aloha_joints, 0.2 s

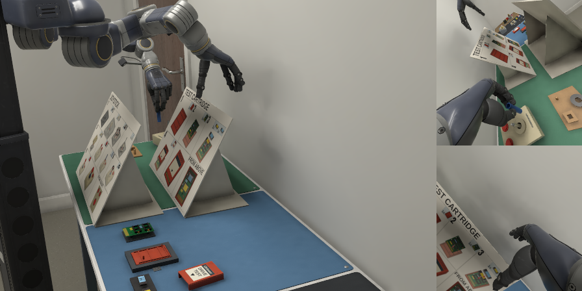R joints -28 96 77 124 -65 -101 -92, 392 -331 322, 0 0 -100, 100 0 0, 96, tips 15 -12 123, 21 106 124, 4 106 125, -13 107 122, -28 104 102. L joints 46 90 -112 79 137 -57 -84, 473 154 159, -1 -4 -100, 10 99 -4, 5, tips 15 -37 124, 24 -57 126, 6 -57 125, -10 -41 57, -22 -41 52. Torso joints 650. Base. Camera -440 -1483 666, 55 76 -34, 80 -59 -4
[0.803, 1.569, -1.956, 1.385, 2.383, -0.991, -1.460, 0.06, 0.015, -0.037, 0.124, 0.024, -0.057, 0.126, 0.006, -0.057, 0.125, -0.010, -0.041, 0.057, -0.022, -0.041, 0.052, -0.485, 1.673, 1.336, 2.164, -1.136, -1.759, -1.598, 1.00, 0.015, -0.012, 0.123, 0.021, 0.106, 0.124, 0.004, 0.106, 0.125, -0.013, 0.107, 0.122, -0.028, 0.104, 0.102, 0.650, 0.000, 0.000, 0.000]

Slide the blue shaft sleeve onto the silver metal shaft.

[0.754, 1.561, -1.924, 1.252, 2.413, -1.048, -1.469, 0.00, 0.016, -0.044, 0.122, 0.023, -0.052, 0.124, 0.006, -0.054, 0.123, -0.010, -0.041, 0.058, -0.021, -0.041, 0.052, -0.484, 1.676, 1.331, 2.164, -1.141, -1.762, -1.597, 1.00, 0.015, -0.012, 0.123, 0.021, 0.106, 0.124, 0.004, 0.106, 0.125, -0.013, 0.107, 0.122, -0.028, 0.104, 0.102, 0.648, 0.000, 0.000, 0.000]
